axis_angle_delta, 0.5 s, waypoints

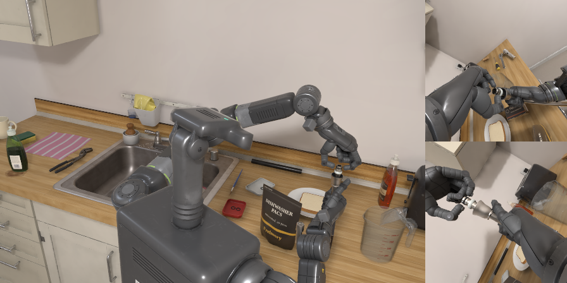R 518 -42 243, 55 80 26, 81 -58 6, 0, tips 64 97 78, 23 43 57, 5 42 52, -12 41 46, -28 38 49. L 496 -89 326, 6 -2 -100, -44 90 -5, 11, tips 18 -29 106, 17 -66 108, 6 -44 74, -10 -40 66, -21 -39 60. Base. Camera -418 -475 865, 64 62 -45, 70 -71 2

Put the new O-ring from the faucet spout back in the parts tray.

right position: 0.0 0.0 0.0; rotation: -0.51 0.86 0.01 0.4; thumb: 0.1 -0.1 0.1; index: 0.0 0.2 -0.1; middle: 0.0 0.3 0.1; ring: 0.0 0.2 -0.1; little: 0.0 0.1 -0.1
left position: 0.0 -0.1 -0.2; gripper: 0.2; thumb: 0.0 -0.7 -0.2; index: 0.2 1.0 -0.3; middle: 0.0 0.0 -0.1; ring: 0.0 0.0 0.0; little: 0.0 0.0 0.0
base: 0.0 0.0 0.0
